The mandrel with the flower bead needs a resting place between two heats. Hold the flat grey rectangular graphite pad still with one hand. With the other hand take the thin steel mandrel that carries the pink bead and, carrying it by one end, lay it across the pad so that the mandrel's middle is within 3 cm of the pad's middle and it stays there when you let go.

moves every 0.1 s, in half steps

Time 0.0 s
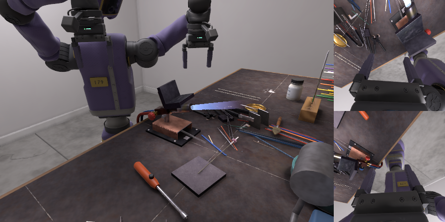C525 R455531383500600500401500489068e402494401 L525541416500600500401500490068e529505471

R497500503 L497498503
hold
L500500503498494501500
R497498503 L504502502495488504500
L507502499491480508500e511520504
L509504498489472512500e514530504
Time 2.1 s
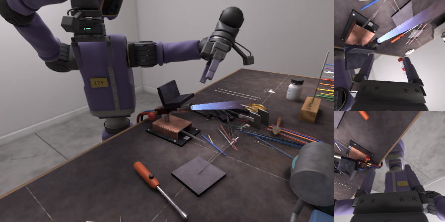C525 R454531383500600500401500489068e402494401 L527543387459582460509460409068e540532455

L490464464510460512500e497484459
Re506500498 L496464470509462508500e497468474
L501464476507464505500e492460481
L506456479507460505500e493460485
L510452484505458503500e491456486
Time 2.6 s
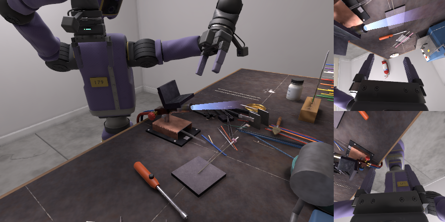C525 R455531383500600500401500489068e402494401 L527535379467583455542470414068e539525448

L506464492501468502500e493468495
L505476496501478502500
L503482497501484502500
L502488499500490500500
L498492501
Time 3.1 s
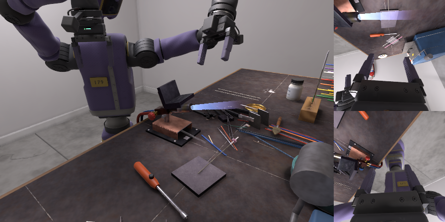C525 R455531383500600500401500489068e402494401 L529528377475583450559472424068e538520447

hold
hold
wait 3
L497498505
L495498507500498500500
hold
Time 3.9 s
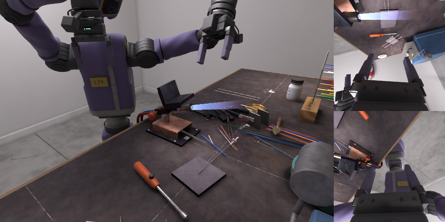C525 R455531383500600500401500489068e402494401 L529528377476583450560472425068e538520448

hold
hold
R509514498509512492460 L497506500506498498460
R520530493520526483460 L497514497515494496460
R531544490529538478460 L495520494516494494460
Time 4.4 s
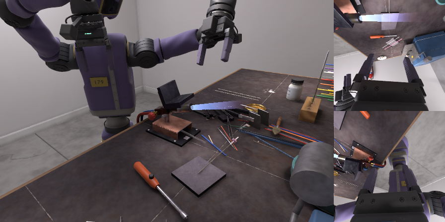C525 R457534382506600507400506499051e402497399 L529530377478586454561475425063e538519446

R538548489533548475460 L495522494516494494460
R544548490536552475463 L495524491513494494469
R546544490536552475500 L495526488512496495500
R546540490538552476500 L496528485512496495500
R547538487536554478500 L496528485512494495500
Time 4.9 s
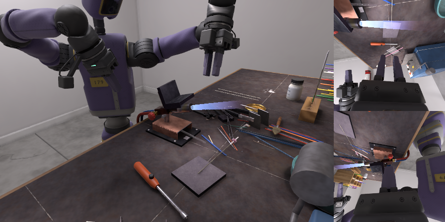C525 R469547378537588530415519549000e402509391 L528537373485592465563482425017e536516441

R547534487537554479500 L493530485512494495500
R547530487539554481500e506544485 L493532485512496495500
R546528483539554481500e504540489 L493534482512496495500
R546526483539552481500 L495534481512494495500
R543524482540552482500 L492536481512494495500
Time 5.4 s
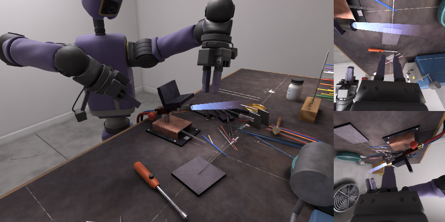C525 R483556373567567532453505588000e402520387 L527547367490596475567488426017e533515434

R541522481541552484500 L492538481512496495500
R540520479541552484500 L493540482510496497500
R537518479541552484500 L493540482510494497500
R536518480542552485500 L493538482512494495500
R535518479542552485500 L493538482512496495500
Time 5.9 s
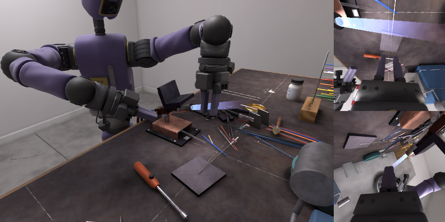C525 R494562367587546517497470595000e403530386 L526558361495599486570494429017e529516424

R532518476542552485500 L493540485510496497500
R529518476544550484500 L494540487510496497500
R526518478544550484500 L494538487510496497500
R525518479544550484500 L494538487509496495500
R523520481542550485500 L494538490509496495500
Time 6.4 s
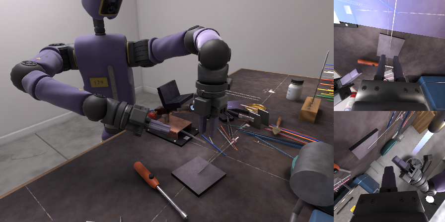C525 R503568359594531489530432567000e407537386 L525569356498600497572499431017e523520415

R521522482542550485500 L495536491
R521524485542550485500 L495534494502498499500e478516471
R521526488542550485500 L495534494
R518530490542550488500 L495532497
R518534493541550489500e548532520 L496530498
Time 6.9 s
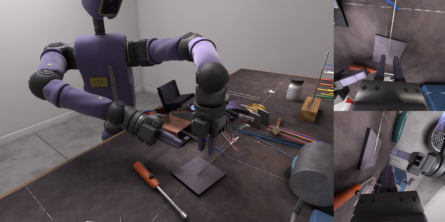C525 R509576354585531458540410517000e416544389 L524580353500600500574500432017e520524410

R518538500538550492500 L496526501
R517542504534546497500 L496522501
R513540510528536500500 L497518503
R509536511521528503500 L495516504
R502522509513516503500 L495508504
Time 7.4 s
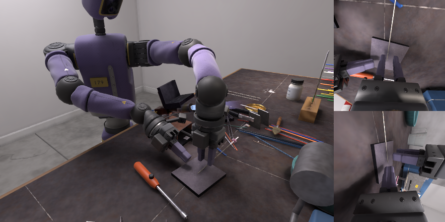C525 R514587355566544439536410474000e429550396 L524586352500600500574500432017e519527408

hold
R495498504
hold
hold
hold
R494496505 L496498508
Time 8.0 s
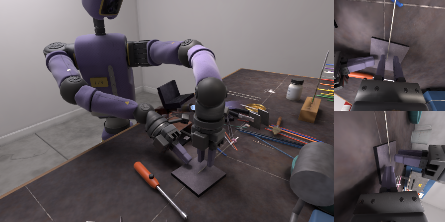C525 R514588355565545439536411472000e430551396 L524587352500600499574500432017e519528408

R492496506
R494496505
hold
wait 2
R494500502
R492504496
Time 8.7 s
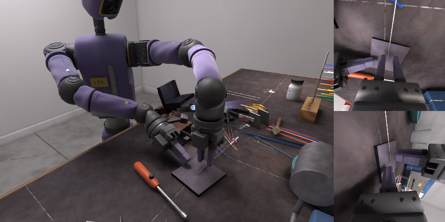C525 R513588355565545439536411472000e429551396 L524587352500600499574500432017e519528409

R491506495
R492502496
hold
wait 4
R495500504
hold
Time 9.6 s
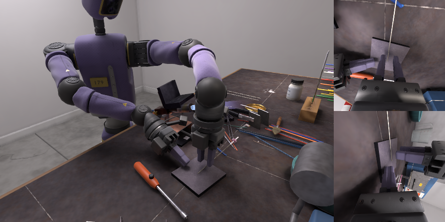C525 R513589354565545439536411472000e429551396 L524587352500600499574500432017e519528409

hold
hold
R497498503
R497502503
R495504504
R495500504
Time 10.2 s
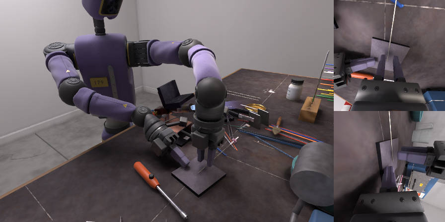C525 R513590354565545439536411472000e429552396 L524587352500600499574500432017e519528409

hold
R495500504
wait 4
L493510504502500499500
L487522500
L488522502
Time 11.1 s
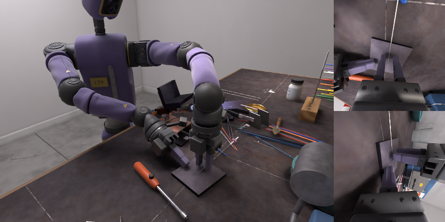C525 R512590354565545439536411472000e429552396 L523590352500600500574500432017e518529407

L494514505
L497506505
L498502504
hold
R497502503
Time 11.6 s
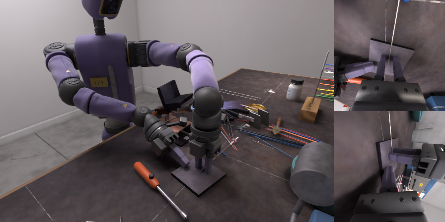C525 R512590354565545439536411472000e429552396 L522592352500600500574500432017e518530407

L497498505500502500483
hold
hold
hold
R495500504 L495494504
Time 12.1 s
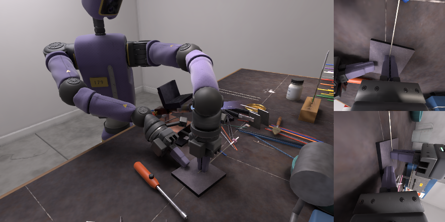C525 R512590354565545439536411472000e429552396 L522592352500600500573500432002e518531407

L488474502503508500500
L479452500504518502500
L470452499505526503500
L466464497505532503500
L462474498507534502500
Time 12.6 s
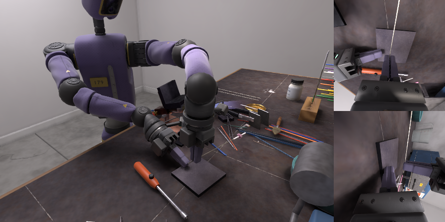C525 R512590354565545439536411472000e429552396 L517583350498600504559504419001e514527405

L462482501508534504500
L463490502508534504500
R497502503 L463494505507534502500
L464498507507534502500
R495500504 L465502508507534502500
